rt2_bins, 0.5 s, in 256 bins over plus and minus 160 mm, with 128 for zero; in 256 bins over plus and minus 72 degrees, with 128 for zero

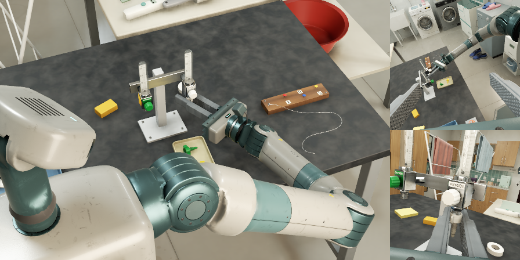R 602 -482 141, 91 42 0, 42 -91 0, 18. L 466 60 584, -21 -83 -52, -95 31 -11, 128. Camera -565 27 1329, 63 -29 -72, -43 -90 -1

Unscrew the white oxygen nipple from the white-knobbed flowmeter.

0 128 117 128 128 128 62 255 129 129 128 128 128 128 0
